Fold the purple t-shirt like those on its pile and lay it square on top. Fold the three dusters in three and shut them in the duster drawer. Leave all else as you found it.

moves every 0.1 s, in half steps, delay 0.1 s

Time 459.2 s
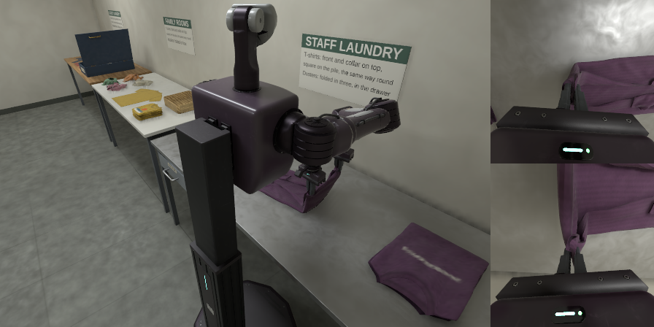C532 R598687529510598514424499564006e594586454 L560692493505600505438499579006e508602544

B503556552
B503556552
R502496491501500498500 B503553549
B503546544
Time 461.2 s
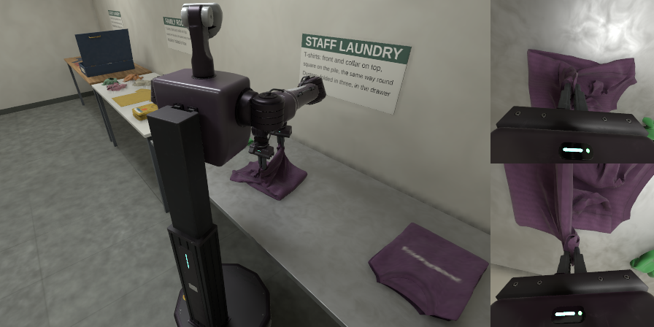C532 R540687586507598516409500542006e558585512 L513692542505600506419500559006e451603576

Re504532493
Re505548491
Re502548491
R497500497e499554489
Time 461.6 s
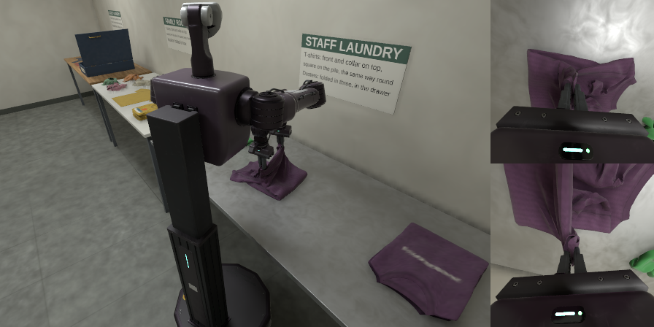C532 R540686587507598516409500542006e559591511 L513692542505600506419501559006e451602576

Re495550490
Re492548491
Re489548491
Re488544492
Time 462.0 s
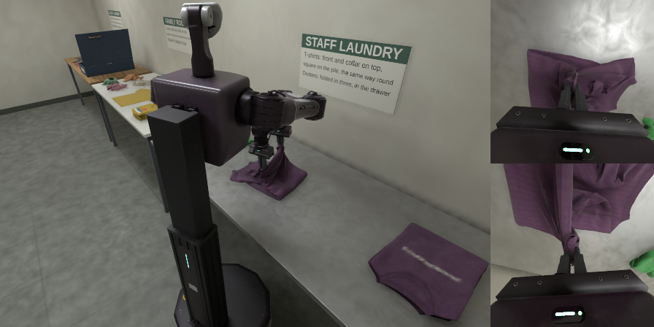C532 R540687586507598516409500542006e559602508 L513692542505600506419500559006e451602576

Re484544494
Re480546493
Re477544493
Re477540493
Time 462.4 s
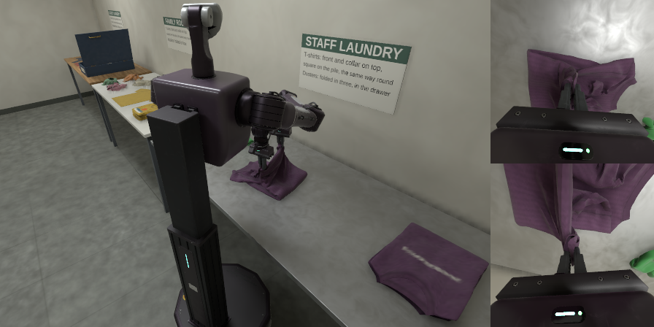C532 R540687586507598516409500542006e556612505 L513692542505600506419500559006e451603576

Re475538495
Re473536495
R498500499e473530498 L497500500
R487512502500504497500e473520503 L486510504494502495500
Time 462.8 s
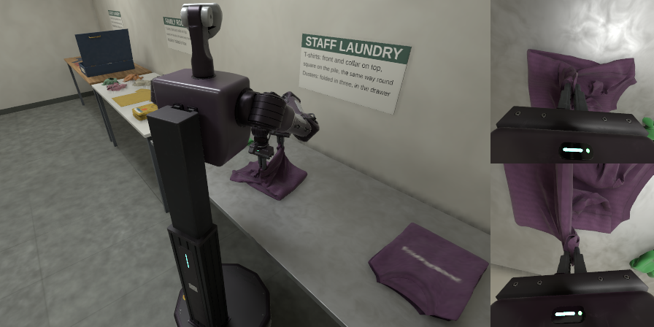C532 R540687586507598516409500542006e551621503 L513692542505600506419500559006e451603576

R474528506501508496500 L475524508488504490500
R464534511500510494500 L468530512488504487500
R464534514500510494500 L467530514486504485500
R465534513500510497500 L470530511485504487500
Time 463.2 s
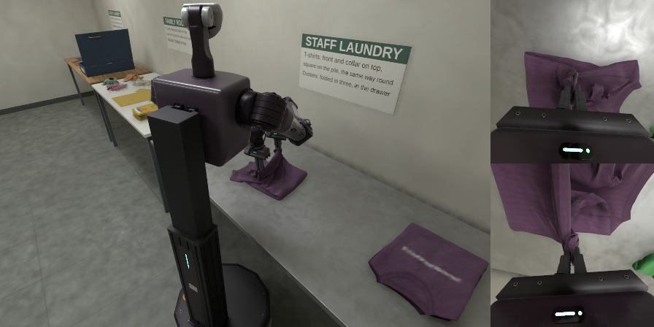C532 R534693589511598515412503547006e544625506 L508697544512599498422511561006e436606581

R468534509500510497500 L471530509485504487500
R469534508501510496500 L471528509485504487500
R469534508501510496500 L471528509485504487500
R467536508501510496500 L471528509486504485500
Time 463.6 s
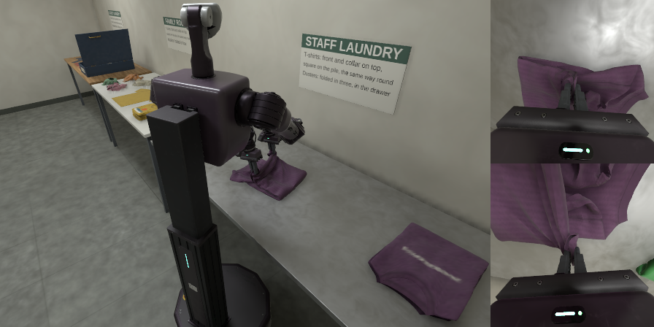C532 R528700591514598513415505553006e539625508 L502703547520597487425524561006e425608582

R467534508501508496500 L471528509486504485500
R468534509500508497500 L471530509485506487500e456504496
R471532509500510497500 L472528511486506488500
R480520504 L483516507491502492500
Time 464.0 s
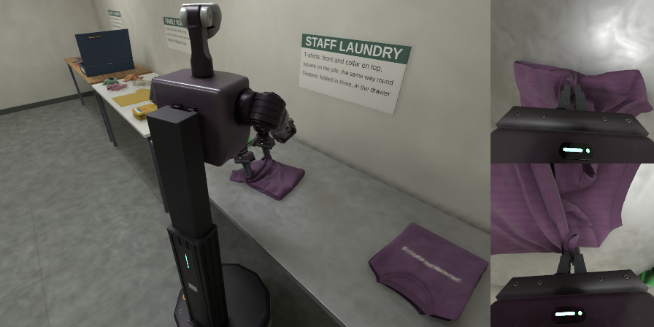C532 R521708594518598511419508559006e530625512 L496710549529593476430538561006e412610582

L493504499497500497500
hold
hold
hold
